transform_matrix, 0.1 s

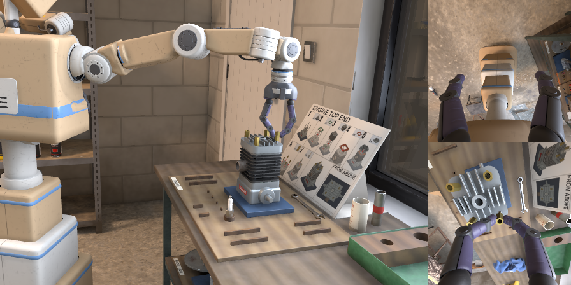R 26 -815 243, 1 0 -100, 18 -98 0, 7, tips 0 -12 145, 0 12 146. L 282 -30 212, 0 0 -100, 0 -100 0, 126, tips 0 75 146, 0 -74 147. Base. Camera -1159 -833 529, 95 16 -27, 18 -98 4
right matrix: 0.984 0.178 0.008 0.026 0.178 -0.984 -0.002 -0.815 0.008 0.003 -1.000 0.243; gripper: 0.007; thumb: 0.000 -0.012 0.145; index: 0.000 0.012 0.146
left matrix: 1.000 0.000 -0.002 0.282 0.000 -1.000 0.002 -0.030 -0.002 -0.002 -1.000 0.212; gripper: 0.126; thumb: 0.000 0.075 0.146; index: 0.000 -0.074 0.147
base: 0.000 0.000 0.000

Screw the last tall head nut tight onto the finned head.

right matrix: 0.984 0.178 0.009 0.027 0.178 -0.984 -0.002 -0.815 0.008 0.004 -1.000 0.237; gripper: 0.000; thumb: 0.000 0.000 0.140; index: 0.000 -0.007 0.138
left matrix: 1.000 0.000 -0.003 0.282 0.000 -1.000 0.002 -0.030 -0.003 -0.002 -1.000 0.212
